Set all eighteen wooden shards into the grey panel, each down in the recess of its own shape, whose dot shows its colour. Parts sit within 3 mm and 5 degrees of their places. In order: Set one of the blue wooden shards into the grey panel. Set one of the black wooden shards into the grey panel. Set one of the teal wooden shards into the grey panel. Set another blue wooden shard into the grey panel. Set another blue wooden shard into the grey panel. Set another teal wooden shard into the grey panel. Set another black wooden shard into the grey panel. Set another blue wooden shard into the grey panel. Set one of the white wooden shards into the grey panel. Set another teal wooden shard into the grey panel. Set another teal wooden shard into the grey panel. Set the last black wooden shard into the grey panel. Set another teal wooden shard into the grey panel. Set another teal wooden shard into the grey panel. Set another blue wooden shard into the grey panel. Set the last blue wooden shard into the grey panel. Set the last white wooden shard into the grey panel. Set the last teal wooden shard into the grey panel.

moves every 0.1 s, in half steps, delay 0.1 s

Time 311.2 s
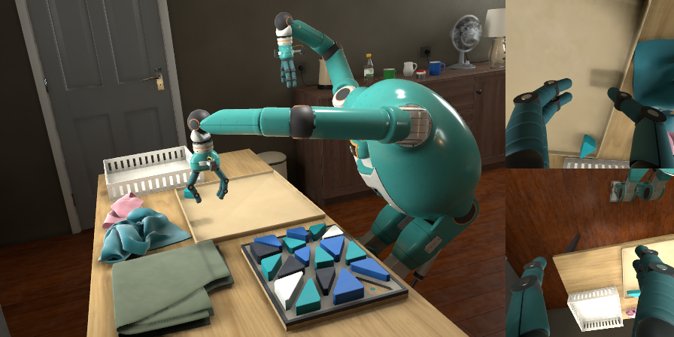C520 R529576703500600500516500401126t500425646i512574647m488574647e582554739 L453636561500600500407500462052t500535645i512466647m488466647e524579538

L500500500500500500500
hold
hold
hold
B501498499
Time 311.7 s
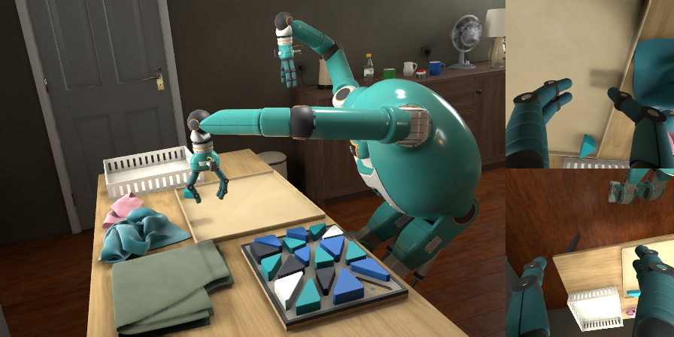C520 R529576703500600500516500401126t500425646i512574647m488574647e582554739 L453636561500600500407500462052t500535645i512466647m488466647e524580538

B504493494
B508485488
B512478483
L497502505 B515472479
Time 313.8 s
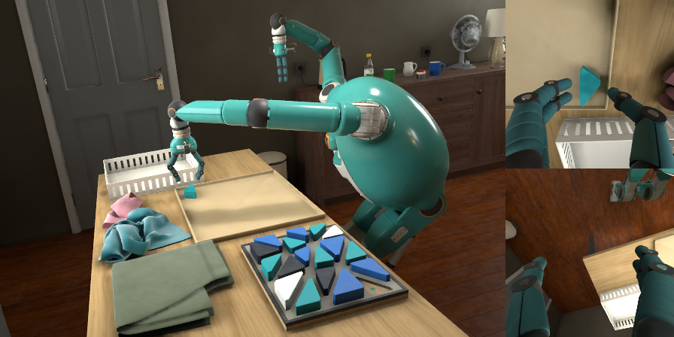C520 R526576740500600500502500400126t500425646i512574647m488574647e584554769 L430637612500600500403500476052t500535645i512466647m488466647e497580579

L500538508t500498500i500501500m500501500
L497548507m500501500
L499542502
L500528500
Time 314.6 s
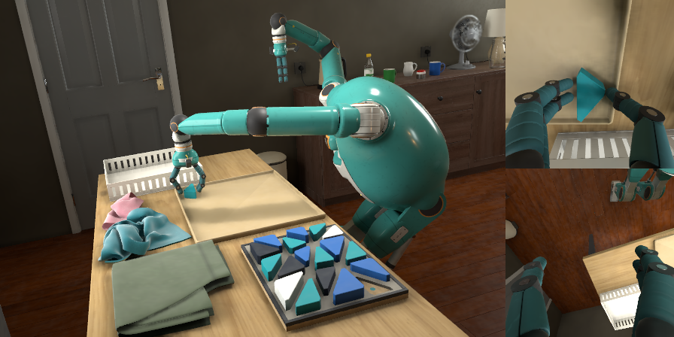C520 R526576741500600500502500400126t500425646i512574647m488574647e584554769 L429649613500600500403500476048t500533645i512468647m488468646e496586579

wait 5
Lt500495500i500505500m500505500
hold
Li500505500m500505500
Lt500495500i500505500m500505500
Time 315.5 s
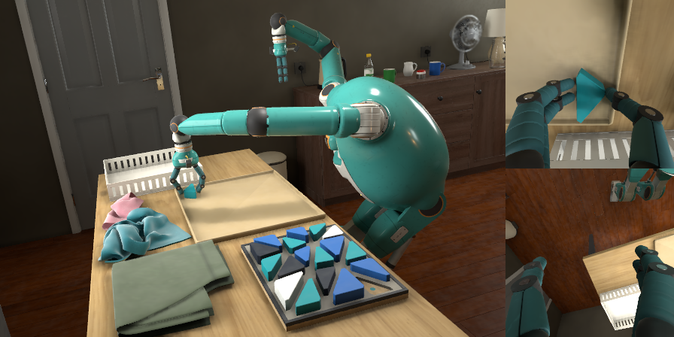C520 R526576740500600500502500400126t500425646i512574647m488574647e584554769 L429649613500600500403500476041t500529645i512471647m488472646e496586579

Lt500501500i500505500m500505500
Lt500498500i500502500m500501500
Lt500494499i500504499m500503499
Lt500489497i500505498m500505498
L500496500
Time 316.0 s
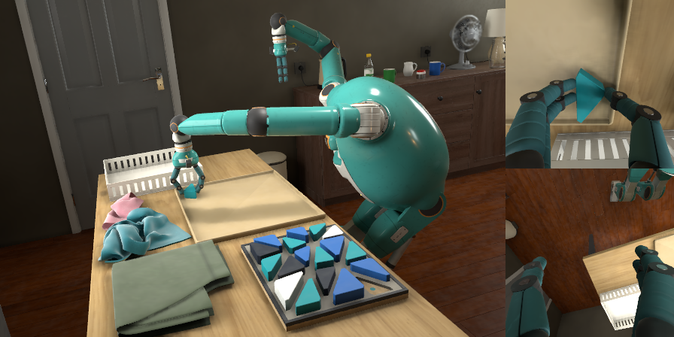C520 R526576740500600500502500400126t500425646i512574647m488574647e584554769 L429649613500600500403500476038t500528645i512473647m488474647e496586579

L500490500i500507498m500507498
L500480500t500491498
L500468500
L500464500
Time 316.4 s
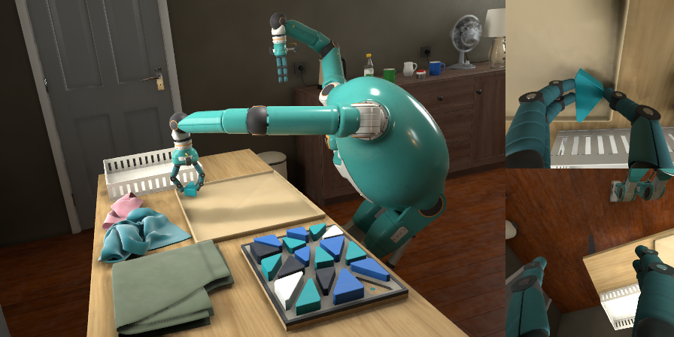C520 R526576740500600500502500400126t500425646i512574647m488574647e584554769 L429645613500600500403500476037t500527645i512473646m488473646e496584579

L500472500
L500482500
hold
hold
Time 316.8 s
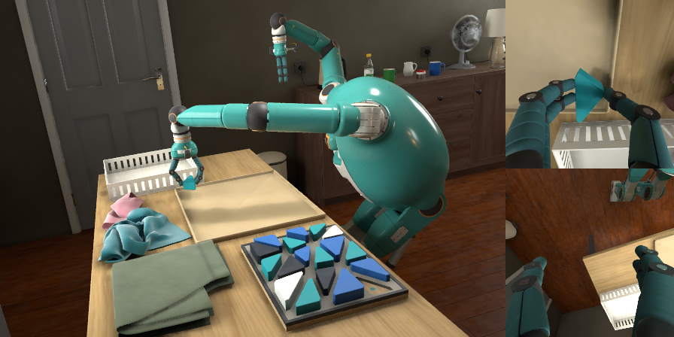C520 R526576740500600500502500400126t500425646i512574647m488574647e584554769 L429641613500600500403500476037t500527645i512473646m488473646e496582580

hold
L503492495
L511486485
L528482462500496500500
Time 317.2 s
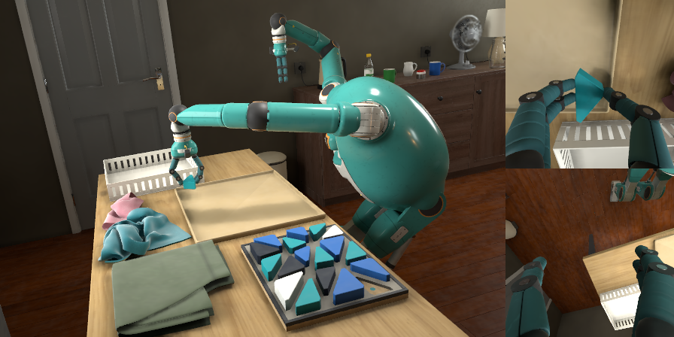C520 R526576741500600500502500400126t500425646i512574647m488574647e584554769 L430640612500600500403500476037t500527645i512473646m488473646e497582579

L545484440500492500500
L562490415500490500500
L573496400502490500500
L578500395501490498500
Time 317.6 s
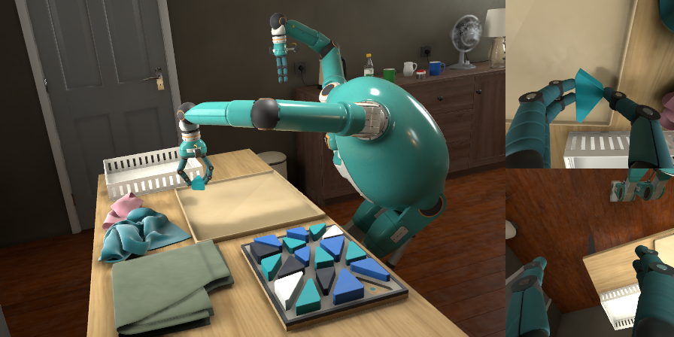C520 R526576740500600500502500400126t500425646i512574647m488574647e584554769 L443637594499600500405499470037t500527645i512473646m488473646e505575551

L580500395500488498500
L581500392500488498500e578486395
L579500393501488498500e584486406
L579500393501488498500
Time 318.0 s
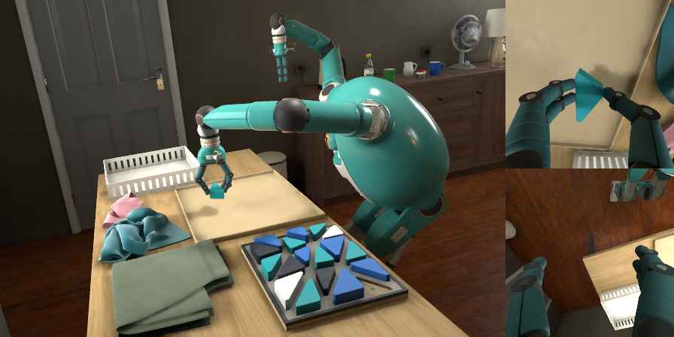C520 R526575740500600500502500400126t500425646i512574647m488574647e584554769 L461637571499600500408499461037t500527645i512473646m488473646e522572527

L581502392500488498500
L580502395500488498500
L579500393500488498500
L579498393500488498500
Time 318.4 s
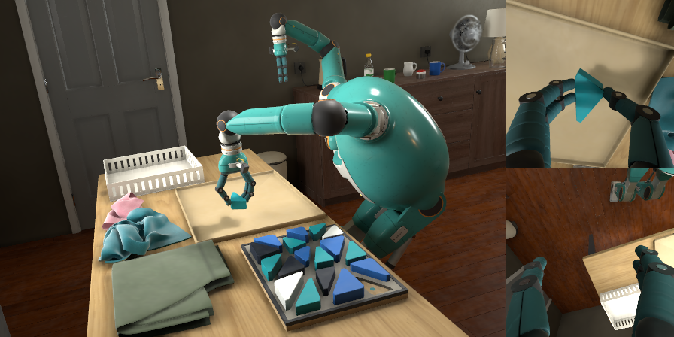C520 R526576740500600500502500400126t500425646i512574647m488574647e584554769 L477637550500600500411500454037t500527645i512473646m488473646e539572514

L579500393500488498500
L579500393500488500500
L579500393500488500500
L578498395500488498500e600506489
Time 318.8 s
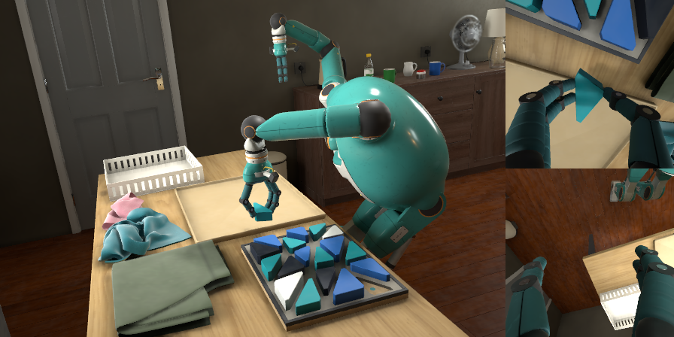C520 R526576740500600500502500400126t500425646i512574647m488574647e584554769 L494637527499600501416500446037t500527645i512473646m488473646e563573505

L578500395498488499500e593512494
L579500393498488499500e591510501
L581500392500488498500e579510506
L580500395500490498500
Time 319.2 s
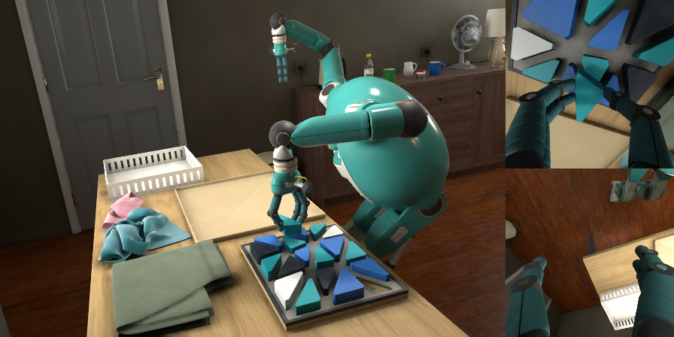C520 R526576740500600500502500400126t500425646i512574647m488574647e584554769 L514637500500600500422500437037t500527645i512473646m488473646e589575505

L580500395500488500500
L582500394498488500500e550504511
L580498395498488500500e539508509
L580500395500488498500e526508506
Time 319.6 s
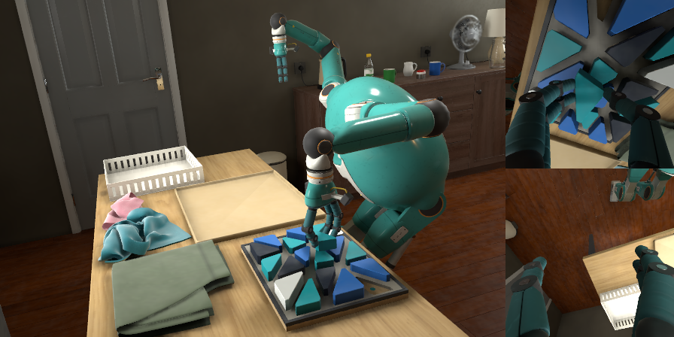C520 R526576741500600500502500400126t500425646i512574647m488574647e584554769 L530637480500600500427500432037t500527645i512473646m488473646e599576507

L580500395500488498500
L573502402498490500500
L565504412498490500500
L548508435498492499500e491506496
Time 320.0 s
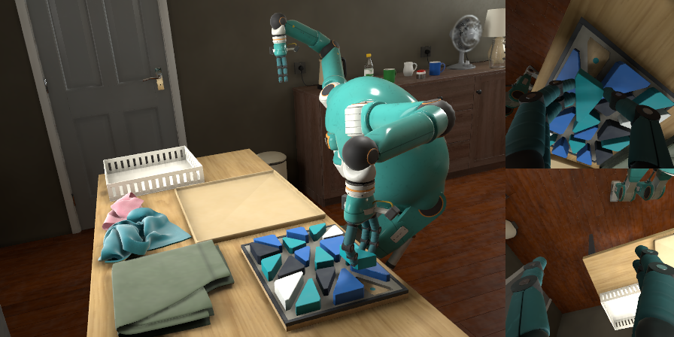C520 R526576740500600500502500400126t500425646i512574647m488574647e584554769 L548638455499600501434500425037t500527645i512473646m488473646e602577508

L530514460498496499500e493510496
L512516481
L503516493
L498512500
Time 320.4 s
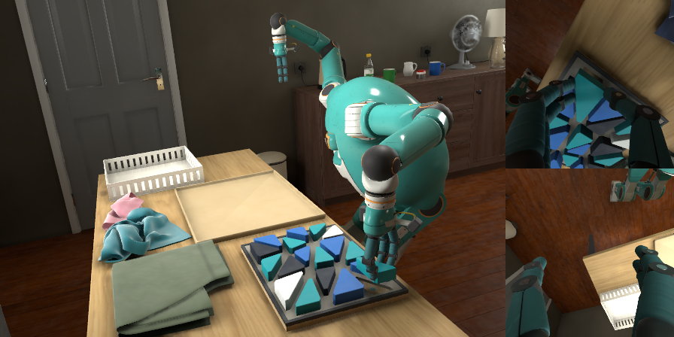C520 R526575740500600500502500400126t500425646i512574647m488574647e584554769 L552641450500600500435500424037t500527645i512473646m488473646e601578507

L498506500
L500502500
hold
hold
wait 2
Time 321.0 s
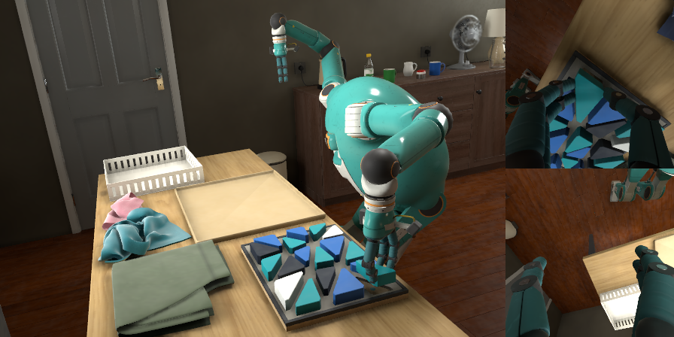C520 R526576740500600500502500400126t500425646i512574647m488574647e584554769 L552642450500600500435500424037t500527645i512473646m488473646e601579507

L498502500
L496504499
L494508499500498500500
L494510499
L496510499
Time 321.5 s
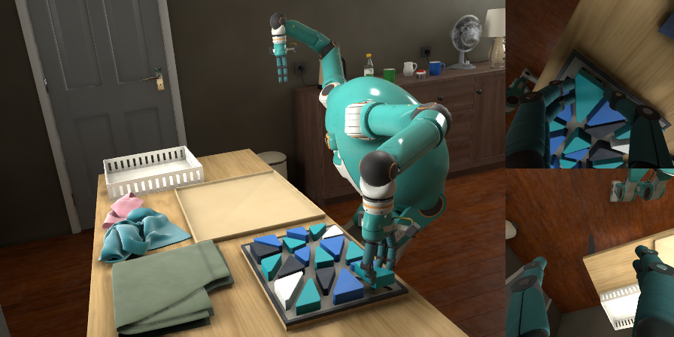C520 R526576740500600500502500400126t500425646i512574647m488574647e584554769 L551644450500600500436500423037t500527645i512473646m488473646e600579506

L498510499
L498510500
L498510500
L500510500
